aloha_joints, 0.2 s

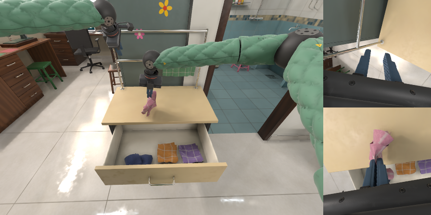R joints 103 23 -104 102 -86 70 -104, 763 72 944, 12 13 -98, 4 -99 -13, 3. L joints 117 46 -105 103 77 -71 -28, 886 226 1150, 59 2 -81, -81 -2 -59, 28. Torso joints 592. Base. Head 0 39. Camera 150 3 1362, 77 0 -64, 0 -100 0
[2.034, 0.804, -1.834, 1.801, 1.344, -1.243, -0.496, 0.26, 1.791, 0.410, -1.813, 1.774, -1.499, 1.224, -1.824, 0.02, 0.592, 0.000, 0.000, 0.000, 0.002, 0.680]

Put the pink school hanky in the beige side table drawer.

[2.034, 0.804, -1.834, 1.801, 1.344, -1.243, -0.496, 0.26, 1.791, 0.408, -1.810, 1.816, -1.519, 1.201, -1.779, 0.04, 0.592, 0.000, 0.000, 0.000, 0.002, 0.680]
